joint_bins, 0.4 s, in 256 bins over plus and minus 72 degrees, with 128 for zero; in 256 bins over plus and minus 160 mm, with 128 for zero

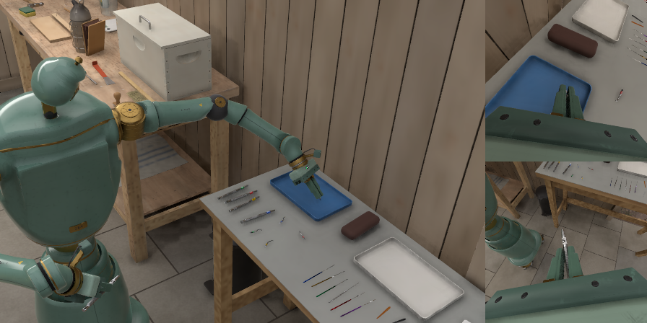R joints 90 20 -62 56 -108 115 -125, 588 -73 241, -23 64 -74, 85 50 18, 9. L joints 80 87 -108 51 -29 30 -66, 430 787 64, 67 20 -71, 30 -95 2, 4. Torso joints 287. Camera 1563 -346 1291, -67 47 -57, 56 83 2

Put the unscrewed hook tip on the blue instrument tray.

128 128 128 127 128 128 128 0 121 121 128 119 142 130 118 15 128
